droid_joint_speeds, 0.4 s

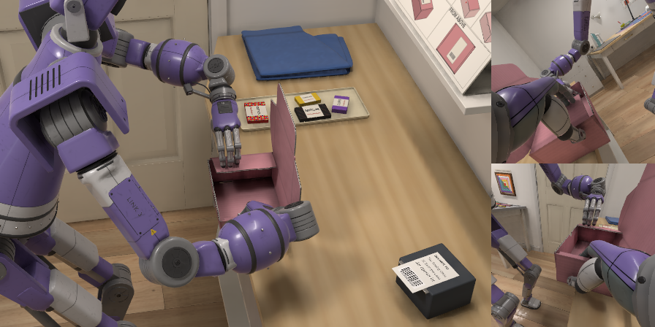R joints 52 29 -31 81 89 -94 -56, 378 -112 776, -47 14 -87, 5 99 14, 3, tips 16 43 122, 19 61 125, 5 61 124, -12 60 122. L joints 43 49 -34 106 106 -63 -73, 379 102 838, -1 -41 -91, 3 91 -41, 61, tips 15 -10 124, 21 -85 125, 4 -87 125, -13 -84 121. Torso joints 425. Base. Camera 143 -1427 2023, 15 78 -61, 98 -18 0

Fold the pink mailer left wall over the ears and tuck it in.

[0.00, 0.00, 0.00, -0.01, 0.00, 0.00, -0.01, 1.00, 0.000, 0.000, 0.000, 0.000, 0.000, 0.000, 0.000, 0.000, 0.000, 0.000, 0.000, 0.000, 0.25, -0.06, -0.33, 0.11, -0.66, -0.03, 0.54, 0.74, 0.003, -0.041, -0.006, -0.001, 0.026, 0.000, 0.001, 0.015, -0.001, 0.000, 0.013, 0.000, 0.000, 0.001, 0.001, 0.002]
